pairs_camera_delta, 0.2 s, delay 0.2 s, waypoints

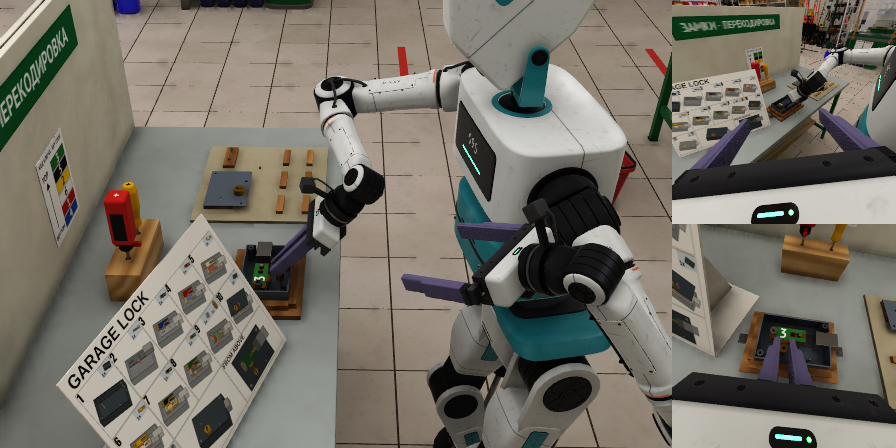R -115 83 1541, -65 61 46, 2 -59 81, 14. L 156 48 1156, -64 -6 77, 67 -54 52, 128. Base. Camera 1043, 0 -81 -59

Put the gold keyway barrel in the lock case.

R: position x=+0 y=+8 z=+6 rotation rx=+0.3 ry=+0.6 rz=+0.1 grip=-14 | L: position x=+0 y=+0 z=+0 | base forward=+0 left=+0 turn_left=+0.0
